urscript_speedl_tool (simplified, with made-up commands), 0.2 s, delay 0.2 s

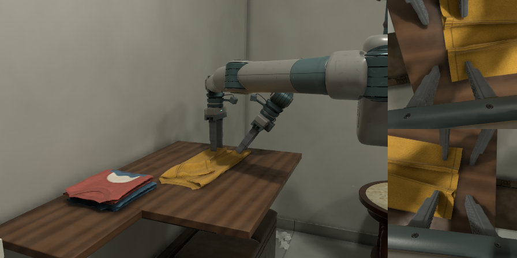R 188 381 1427, -54 82 20, 40 4 91, 55. L 91 387 1474, 2 100 -6, -43 -5 -90, 55. Base. Camera 403, 0 21 98, 100 1 0

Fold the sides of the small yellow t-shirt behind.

right: speedl(in_tool([-0.002, 0.000, 0.007, 0.00, 0.00, 0.00]), a=5)
right: rq_move(145)
left: speedl(in_tool([0.003, 0.001, 0.003, 0.00, 0.00, 0.00]), a=5)
left: rq_move(146)
set_base([0.000, 0.000, 0.00])
